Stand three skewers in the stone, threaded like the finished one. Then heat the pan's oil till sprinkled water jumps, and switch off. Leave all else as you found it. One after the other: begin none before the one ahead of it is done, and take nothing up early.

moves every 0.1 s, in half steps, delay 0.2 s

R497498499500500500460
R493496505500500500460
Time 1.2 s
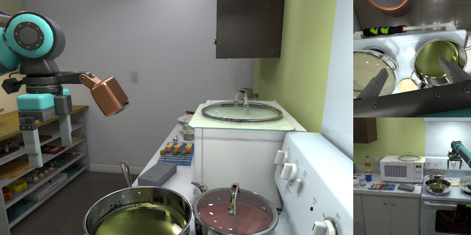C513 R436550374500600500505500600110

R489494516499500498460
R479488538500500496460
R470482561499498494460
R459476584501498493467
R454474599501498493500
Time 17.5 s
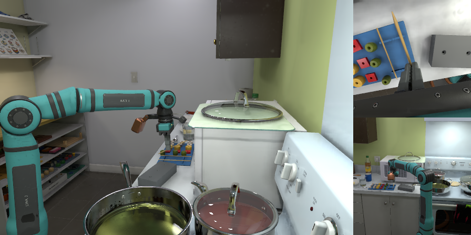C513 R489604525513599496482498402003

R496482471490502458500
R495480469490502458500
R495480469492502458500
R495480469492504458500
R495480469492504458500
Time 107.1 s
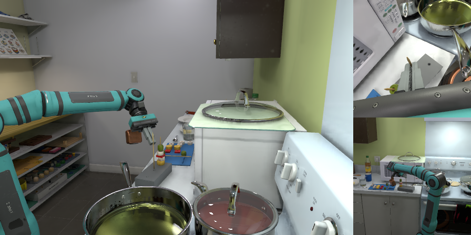C513 R476586492542566438417500444003

R497518499
R497520499
R497522499
R497522499
R497520499
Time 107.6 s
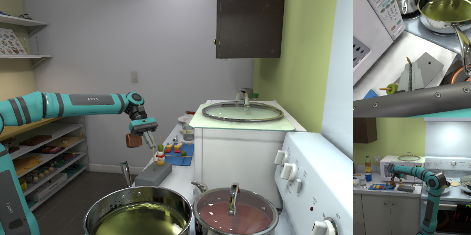C513 R476590492542566438417500444003

R499514498
hold
hold
R497498499
hold
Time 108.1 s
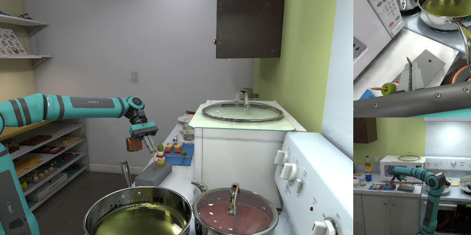C513 R476594492542566438417500443003

hold
R497498499500500500539
hold
hold
hold
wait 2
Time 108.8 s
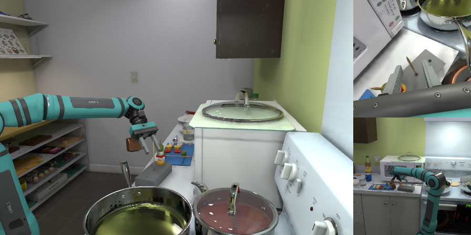C513 R476594492542566438417500443042

R495494502
R490486511
R482474523502500499500
R475460537
R473462547508506499500
R477474556517514499500
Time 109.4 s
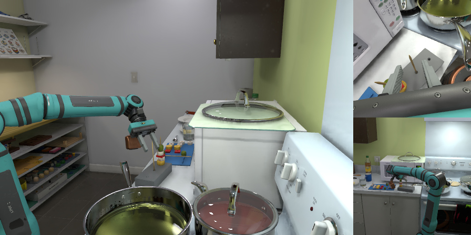C513 R474592495543566439418501443042

R483492560527522497500
R490502561531526495500
R489506559532528494500
R491508559535528495500
R492508561535528495500
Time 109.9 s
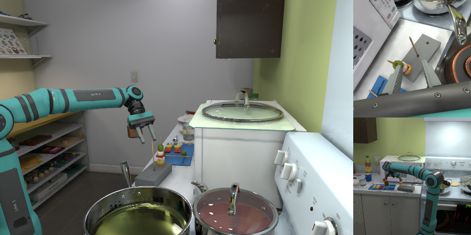C513 R470588509535576446410512458042

R493508562535526495500
R493506562535526495500
R492506561535526495500
R496506561535528495500
R499508562535528495500
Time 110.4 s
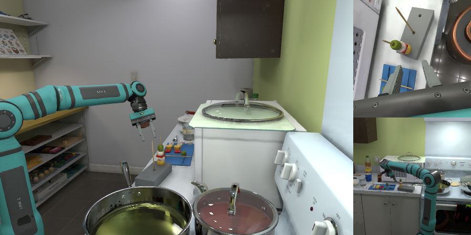C513 R468590524528588461404524483042

R505510561535528495500
R509512560535526495500
R514514557534526494500
R521516556534526494500
R527518556534526494500
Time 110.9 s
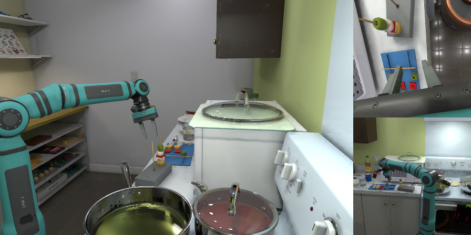C513 R470593538525595480405528511042

R533520555535526495500
R538522555535526495500
R543524553535528495500
R546524554535528495500
R550524552534528494500
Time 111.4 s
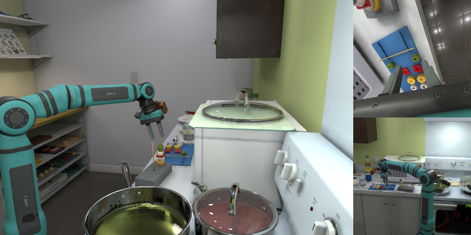C513 R478598551527596500411524538042

R550524552534526494500
R551526552534526494500
R551526552534526494500
R551524552534528494500
R548522549534526494500
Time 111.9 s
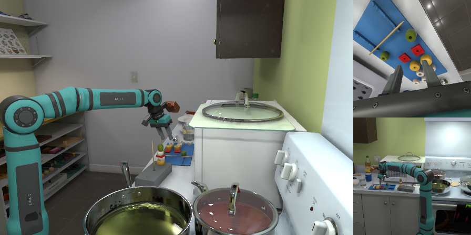C513 R489605563532593519423514562042

R546520545532524494500
R538516536526520495500
R527510525520514496500
R514506516512508497500
R505500507
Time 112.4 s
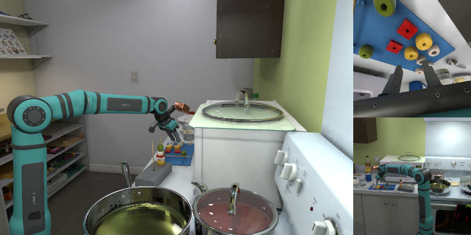C513 R499609572539586532435502576042

hold
hold
hold
R499510498
R499522498
R499538498
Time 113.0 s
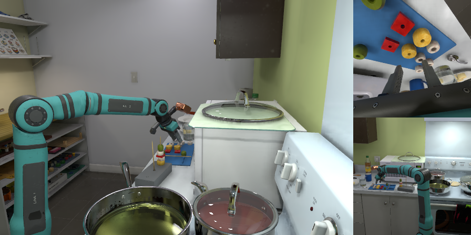C513 R500610574541585534436500577042

R498542496
R498538496
R498528496
R499514498
hold
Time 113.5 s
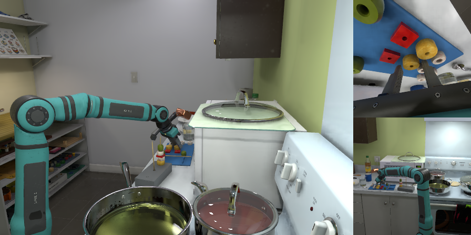C513 R500619574541585534436500577042

hold
hold
R497496499500500500488
hold
hold
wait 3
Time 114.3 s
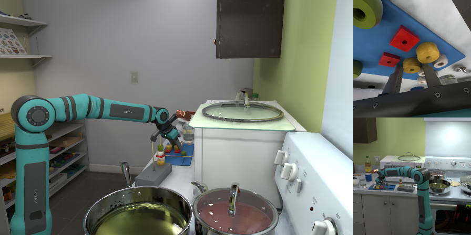C513 R500620574541585534436500577042

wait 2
R498484496500500500494
R498468496
R496444491500502500500
R492426482500504500500
R485414456500510500500
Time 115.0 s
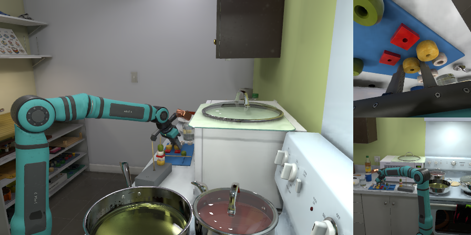C513 R500617573541585534436500577032

R480412430500516500500
R475410410502522499500
R472412403500524500500
R471414399500526500500
R470418397497526499500
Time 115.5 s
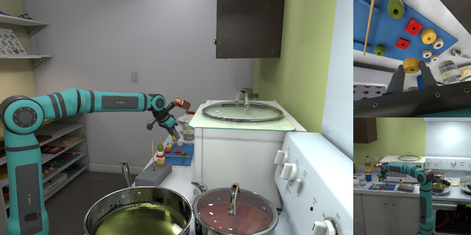C513 R497599561544585530445499583032

R469424391499528498500
R467432386499528498500
R464444380500528500500
R463454377498530501500
R462464375498530501500
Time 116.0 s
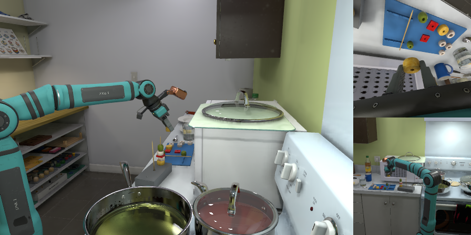C513 R491582537550584520463499593032

R461472373498532501500
R463480377498530501500
R465484382498526501500
R469492396497518499500
R472498412499510498500
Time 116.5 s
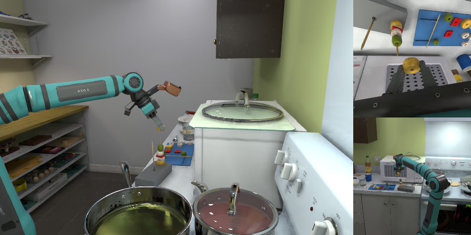C513 R483575509552585508486499599032

R478502435
R484502455500502500500
R491502475
hold
hold
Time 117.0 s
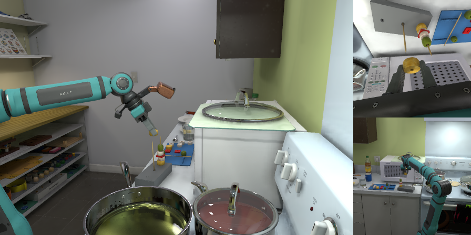C513 R478575493553585505492499600032

hold
hold
hold
hold
R496496502
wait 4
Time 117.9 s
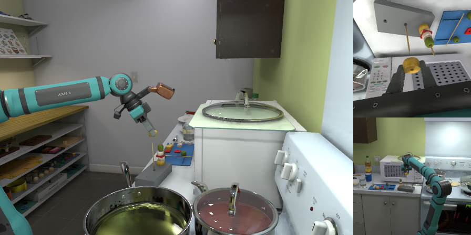C513 R477575493553585505492500600032

R496510500
R493520499
R493528499
R496528500
R496526502
R496524502
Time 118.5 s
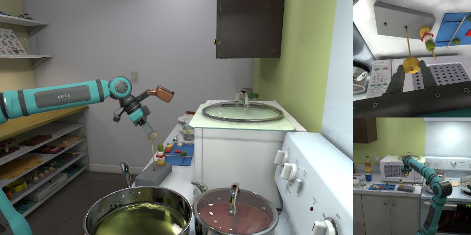C513 R477580492553585505492500600032

R496522500
R497518499
R500516500
R500512500
hold
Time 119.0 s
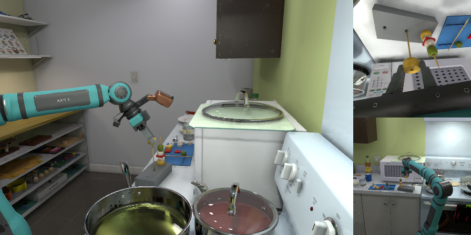C513 R477584492553584505492499600032

hold
hold
R500516500
R500528500
R501540502
R501546502
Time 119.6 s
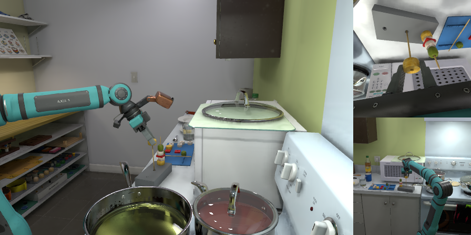C513 R477586492553584505492500600032

R501550502
R500552500
R501550502
R501550502
R503550501
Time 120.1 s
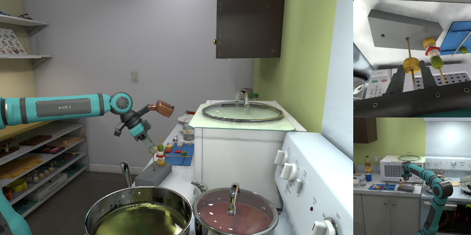C513 R477595493553584505492500600032

R502552499
R502552499
R500552500
R501550502
R501548502
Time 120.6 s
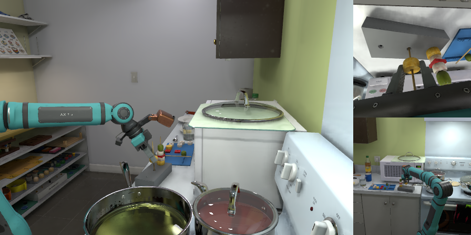C513 R477604493553584505492500600032

R501542502
R500546500
hold
R500514500
hold
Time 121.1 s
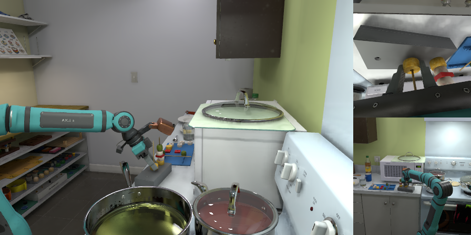C513 R477612493553584505492500600032

hold
hold
hold
hold
R500504500498500501510
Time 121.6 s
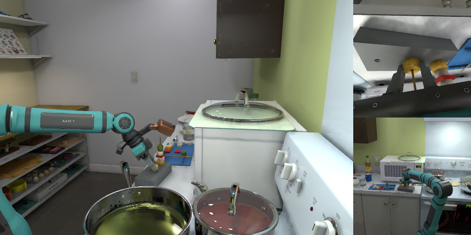C513 R477613493553585505492500600032

R500504500498500501507
hold
hold
R498498501
R492490501
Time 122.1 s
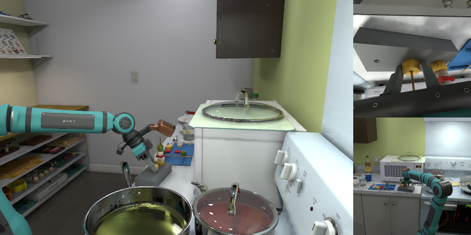C513 R477613493553585504492500600039

R482478504
R459468516502502499500
R446468537502504499500
R463478573501506497500
R492490606499508498500
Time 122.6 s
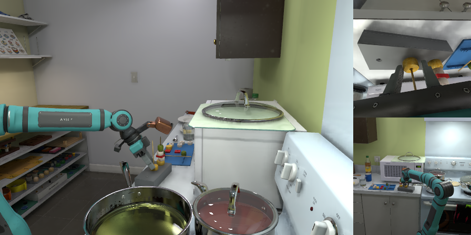C513 R472609495553585504493500600039

R516500631499508498500
R521500637501508497500
R522500634500508496500
R527498630500510496500
R535500629500510496500
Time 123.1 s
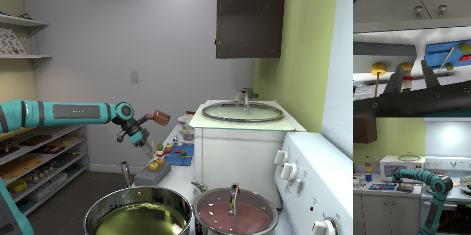C513 R473608522555583500500500600039

R545500627501508497500
R554500622501508497500
R563500617500508496500
R571500611500508496500
R576502606500508496500
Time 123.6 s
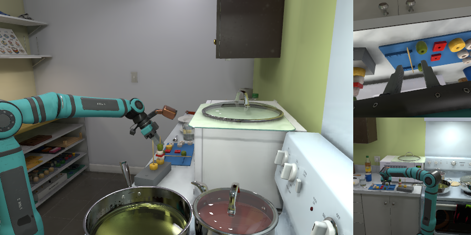C513 R484608550557582495507501600039

R582500601500508496500
R588502599500508496500
R589500596500508496500
R588502594500508496500
R584500590502506495500
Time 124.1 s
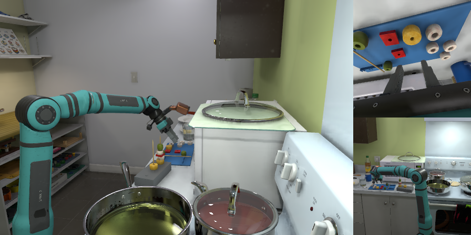C513 R503609574559580491514501599039

R573500581503506497500
R555498561501504497500
R535498539
R516496517
R504496505
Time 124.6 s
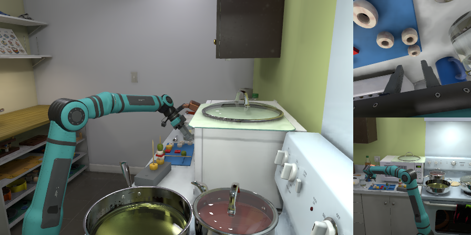C513 R518610590560579489518500598039

hold
hold
hold
hold
R498496496
hold
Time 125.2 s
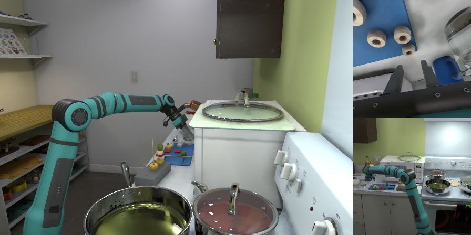C513 R519610591560579489518500598039

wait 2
R497508497
R497522497
R497536497
R497542499
R497538499
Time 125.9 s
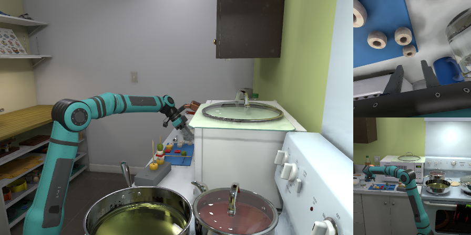C513 R519612591560579489518500598039

R497528499
R497512497
R497502497
hold
hold
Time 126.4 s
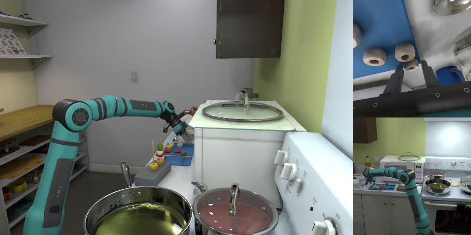C513 R519620591560579489518500598039

hold
R497498499500502500489
hold
hold
hold
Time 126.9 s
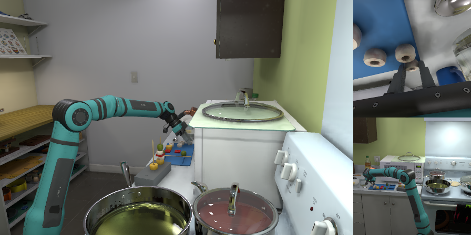C513 R519620591560579488519500598029

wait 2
R499484498
R498470496
R495446489
R489430476502498499500
R477428449
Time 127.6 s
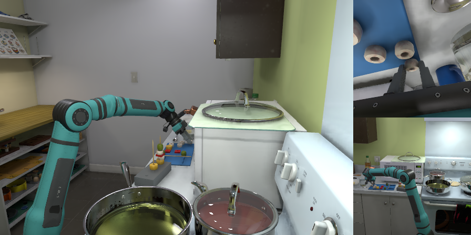C513 R519616591560579488519500598029

R465436421
R455446399500498500500
R451450390500496500500
R451454388
R450452387
